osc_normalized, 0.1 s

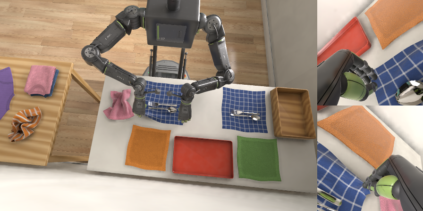R 511 -124 45, -1 0 -100, 100 0 -1, 0, tips 12 53 123, 21 50 125, 3 54 127, -12 47 122, -28 49 109. L 515 116 41, 0 1 -100, -100 0 0, 3, tips 14 -38 124, 22 -56 126, 3 -57 126, -13 -56 122, -28 -59 110. Base. Camera 784 3 1125, -29 -3 -96, -10 99 0

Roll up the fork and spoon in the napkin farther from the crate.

[0.000, 0.000, 0.000, 0.000, 0.000, 0.000, 1.00, 0.000, 0.000, 0.000, 0.000, 0.000, 0.000, 0.000, 0.000, 0.000, 0.000, 0.000, 0.000, 0.000, 0.000, 0.000, 0.010, -0.003, -0.018, 0.002, -0.013, 0.000, 0.22, 0.000, 0.007, -0.005, -0.011, -0.016, -0.005, -0.001, 0.010, -0.009, 0.000, 0.000, 0.000, 0.008, 0.001, -0.004, 0.000, 0.000, 0.000]
